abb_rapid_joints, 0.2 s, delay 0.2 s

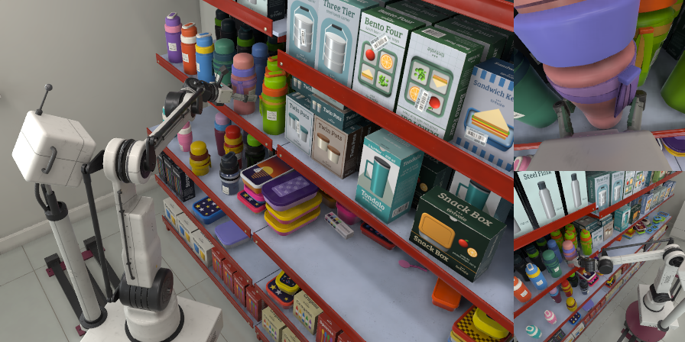R joints -8 7 101 -62 46 69, 777 -56 425, 78 -53 -34, -56 -83 0, 84. Torso joints 90. Base. Camera -763 -644 1357, 74 26 -62, 33 -94 -1
MoveAbsJ [-7.8,6.9,100.7,-61.6,45.8,69.3], vmax, fine, tool0;
g_MoveTo 83.6;
Set_torso [89.7];
Set_base [0.0,0.0,0.0];

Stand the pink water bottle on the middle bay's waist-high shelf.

MoveAbsJ [-7.8,6.8,100.2,-61.6,45.8,69.3], vmax, fine, tool0;
g_MoveTo 73.5;
Set_base [0.1,0.1,0.0];
